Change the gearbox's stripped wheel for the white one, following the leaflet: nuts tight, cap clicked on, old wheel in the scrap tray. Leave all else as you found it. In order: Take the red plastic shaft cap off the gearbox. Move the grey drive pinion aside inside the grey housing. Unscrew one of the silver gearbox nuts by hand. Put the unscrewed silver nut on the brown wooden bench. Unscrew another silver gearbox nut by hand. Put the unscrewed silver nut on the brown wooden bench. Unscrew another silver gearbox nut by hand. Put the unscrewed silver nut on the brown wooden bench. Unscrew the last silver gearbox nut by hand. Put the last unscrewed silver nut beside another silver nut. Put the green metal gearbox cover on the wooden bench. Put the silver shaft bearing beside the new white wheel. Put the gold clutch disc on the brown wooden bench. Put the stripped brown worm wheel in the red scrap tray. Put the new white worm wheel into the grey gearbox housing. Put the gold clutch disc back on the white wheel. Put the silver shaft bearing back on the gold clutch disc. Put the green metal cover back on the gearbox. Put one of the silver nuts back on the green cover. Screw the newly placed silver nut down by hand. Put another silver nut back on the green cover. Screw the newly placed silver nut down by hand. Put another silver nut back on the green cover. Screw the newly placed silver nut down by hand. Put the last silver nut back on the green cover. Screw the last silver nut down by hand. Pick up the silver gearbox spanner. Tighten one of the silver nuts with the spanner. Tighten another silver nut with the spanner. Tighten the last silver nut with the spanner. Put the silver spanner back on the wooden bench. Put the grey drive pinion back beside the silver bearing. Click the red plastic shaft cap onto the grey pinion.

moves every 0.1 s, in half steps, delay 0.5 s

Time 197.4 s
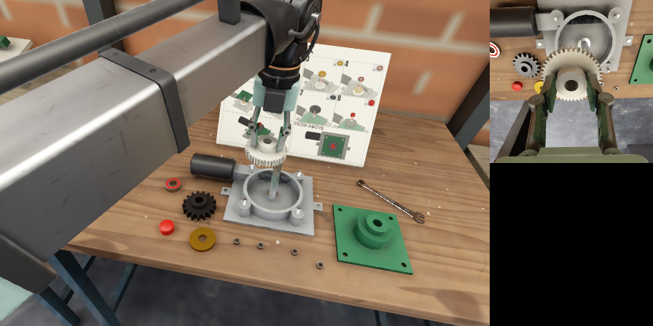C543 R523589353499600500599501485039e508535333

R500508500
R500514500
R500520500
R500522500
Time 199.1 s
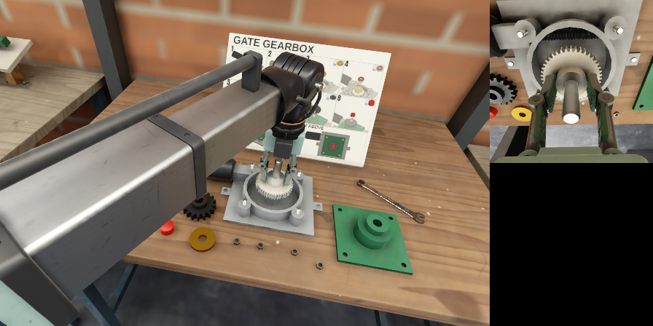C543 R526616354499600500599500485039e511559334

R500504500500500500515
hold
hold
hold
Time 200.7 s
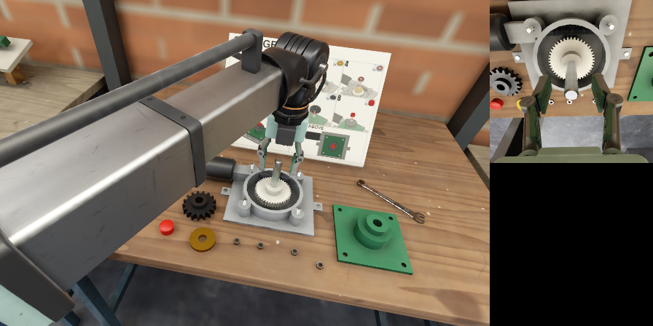C543 R526601354500600500599500485054e511545334

R391550413
R400578419
R407594426
R416608432
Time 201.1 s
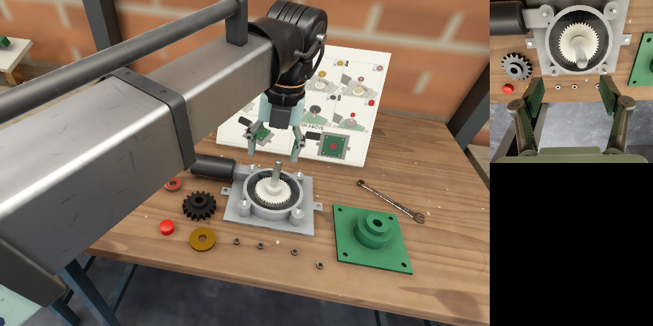C543 R515593345500600500599500485072e503539327

R423610439
R441600451
R456580465
R474550479
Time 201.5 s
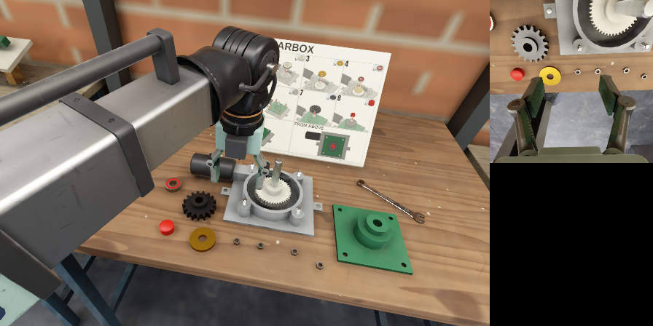C543 R501603334500600500599500485072e487547313

hold
hold
hold
hold
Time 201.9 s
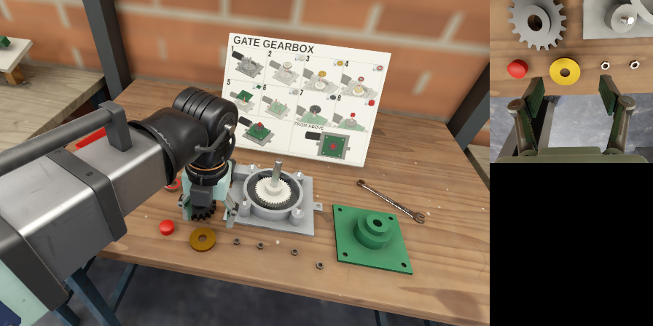C543 R490621325500600500599500485072e477561304

R500514500
R500526500
R500536500
R500536500
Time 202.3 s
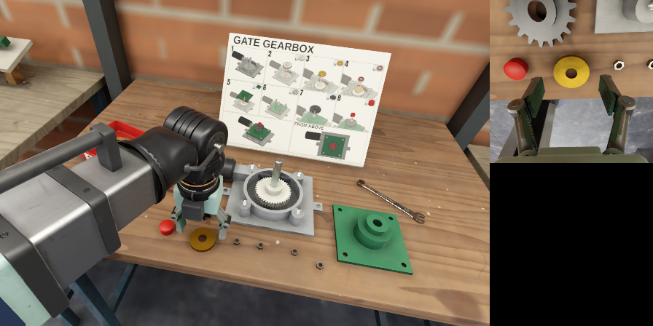C543 R488622324500600500599500485072e475564303

R500530500
R500520500500500500460
R500512500500500500460
R500506500500500500460
hold
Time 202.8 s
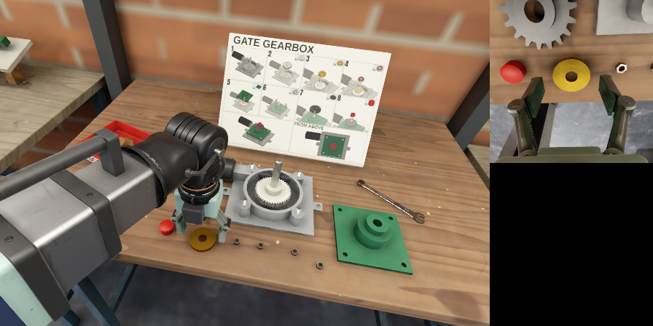C543 R489626324500600500599500485072e475567303

R500500500500500500460
R500500500500500500490
R500498500500500500490
R500488500500500500490
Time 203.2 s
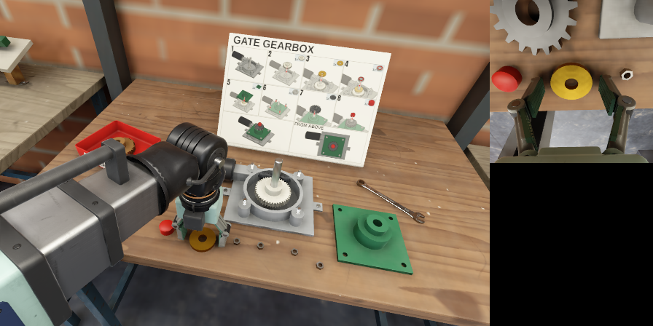C543 R489630324500600500599500485069e475570303

R501474502
R509454506
R519434514
R537406528
R551386542
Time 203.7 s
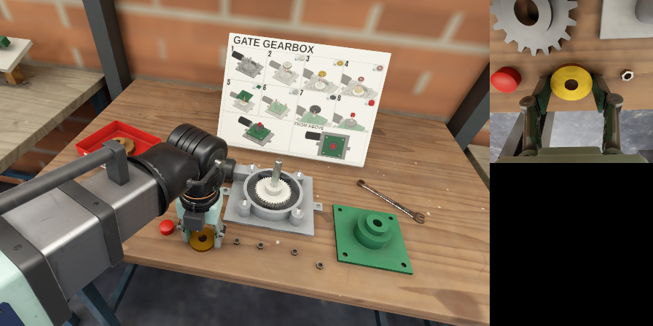C543 R489629324500600500599500485054e475569303

R568376555
R578376563
R589388572
R599404580
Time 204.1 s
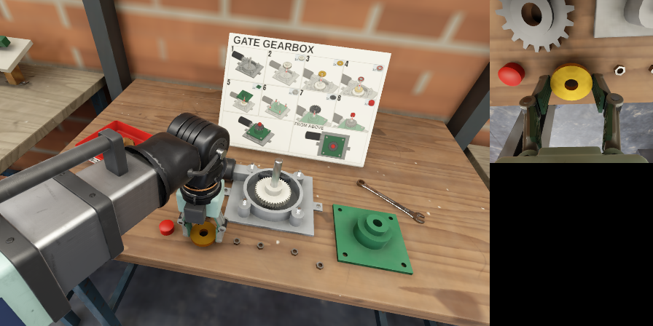C543 R490622325500600500599500485054e478562305

R608434588
R612462591
R599494580
R577512561
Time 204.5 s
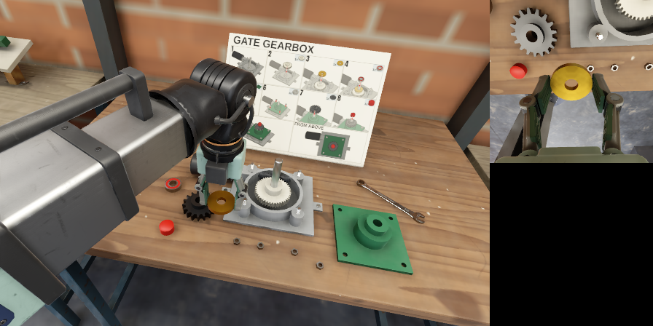C543 R503601335500600500599500485054e489546315

R547518536
R524510517
R509504506
hold
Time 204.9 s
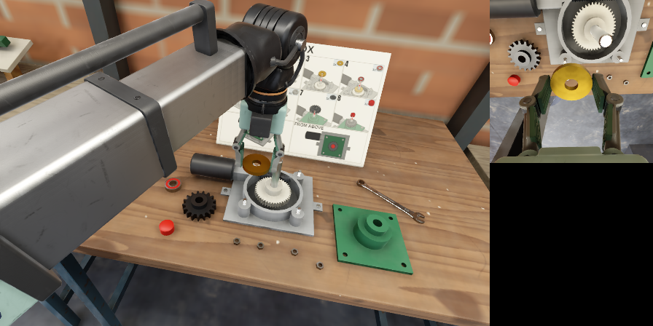C543 R518592347499600500599501485054e505538329

hold
R500506500
R500512500
R500516500
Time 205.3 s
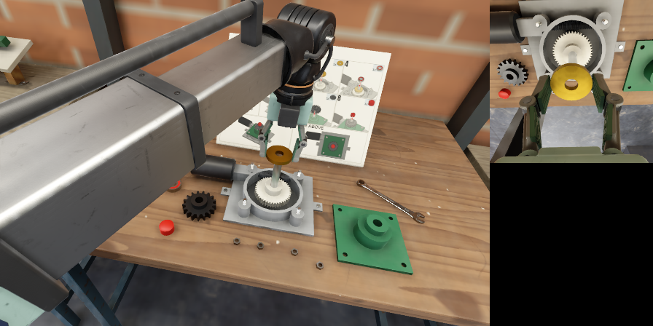C543 R526595353500600500599500485054e511540334

R500520500
R499524498
R499536498
R500568500
R500596500
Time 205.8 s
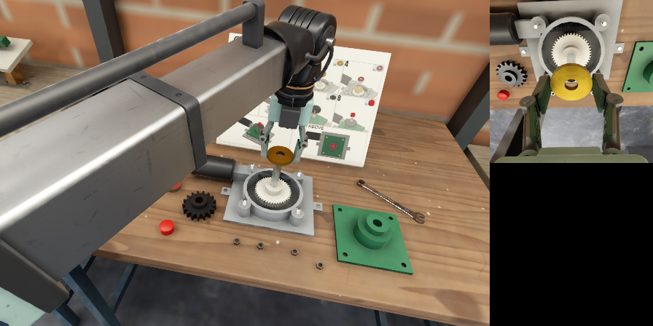C543 R526596354500600500599500485054e511542334

R500596500
R500572500
R500544500
R500526500
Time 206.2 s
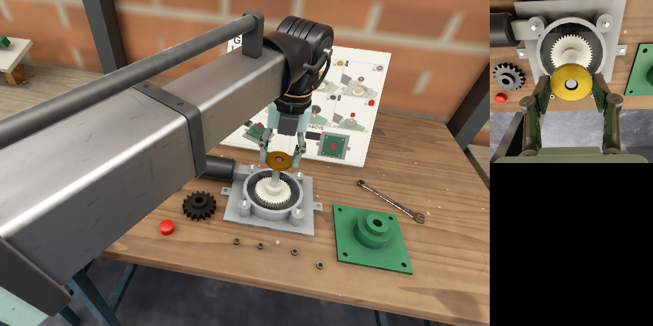C543 R526601354500600500599500485054e511546334

hold
hold
hold
R500502500500500500514
